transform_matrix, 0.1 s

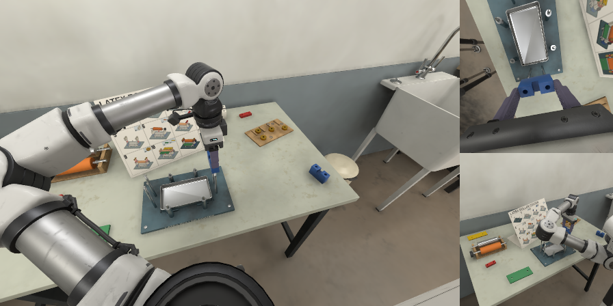R 632 -72 186, -1 -1 -100, 100 1 -1, 68. Base. Head -15 45. Camera 248 -22 580, 68 -19 -71, -27 -96 0
matrix: -0.008 1.000 -0.006 0.632 1.000 0.008 -0.006 -0.072 -0.006 -0.006 -1.000 0.186; gripper: 0.068
base: 0.000 0.000 0.000
head: -0.268 0.788

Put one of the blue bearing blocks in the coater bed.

matrix: -0.009 1.000 0.002 0.632 1.000 0.009 -0.009 -0.071 -0.009 0.002 -1.000 0.180; gripper: 0.055
